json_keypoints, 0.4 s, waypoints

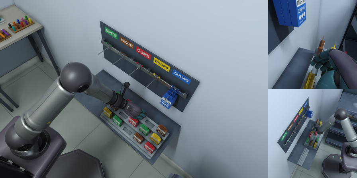R 501 -325 173, 53 -14 -84, -26 -97 0, 67, tips 15 6 124, 21 88 126, 4 88 126, -12 88 121, -27 89 109. Base. Camera 6 -471 1144, 52 20 -83, 42 -91 4
{"arm": {"points": [438.1, -308.4, 274.1, 512.6, -283.2, 173.5, 490.0, -367.4, 173.5], "thumb": [15.3, 5.9, 124.3], "index": [21.0, 87.9, 125.7], "middle": [3.9, 88.2, 125.6], "ring": [-12.2, 88.4, 121.5], "little": [-27.1, 88.8, 109.3]}, "base": [0.0, 0.0, 0.000]}

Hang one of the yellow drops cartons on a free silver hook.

{"arm": {"points": [442.4, -305.5, 248.8, 517.5, -282.0, 148.6, 494.2, -364.4, 148.4], "thumb": [15.3, 8.4, 124.3], "index": [21.0, 85.4, 125.7], "middle": [3.9, 85.7, 125.6], "ring": [-12.2, 86.0, 121.5], "little": [-27.1, 87.9, 109.3]}, "base": [0.8, 0.2, 0.000]}
